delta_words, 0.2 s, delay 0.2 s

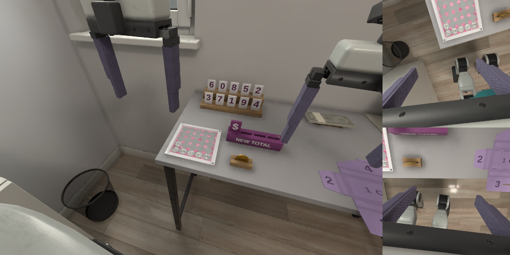R 253 208 190, 0 100 0, 91 0 -41, 128. L -98 161 287, 0 100 0, 91 0 -41, 128. Base. Camera 394, 0 65 76, 100 0 0

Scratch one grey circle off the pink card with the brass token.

B501500489
